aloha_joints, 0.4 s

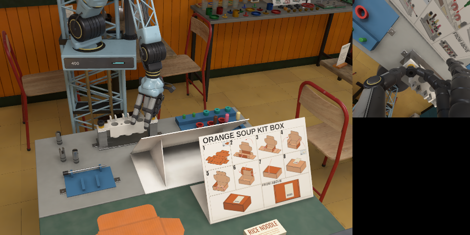R joints -44 27 -10 126 8 27 63, 479 301 929, 2 0 -100, 82 -57 2, 22, tips 0 -24 175, 30 96 176, 0 21 178, -30 105 172. Torso joints 527. Base. Camera 1815 249 1786, -83 10 -55, 9 100 3
[-0.773, 0.468, -0.168, 2.198, 0.140, 0.474, 1.103, 0.14, 0.000, -0.024, 0.175, 0.030, 0.096, 0.176, 0.000, 0.021, 0.178, -0.030, 0.105, 0.172, 0.527, 0.000, 0.000, 0.000]

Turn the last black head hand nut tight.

[-0.865, 0.476, -0.280, 2.203, 0.250, 0.483, 1.434, 0.05, 0.000, -0.010, 0.170, 0.030, 0.096, 0.176, 0.000, -0.003, 0.168, -0.030, 0.108, 0.170, 0.527, 0.000, 0.000, 0.000]
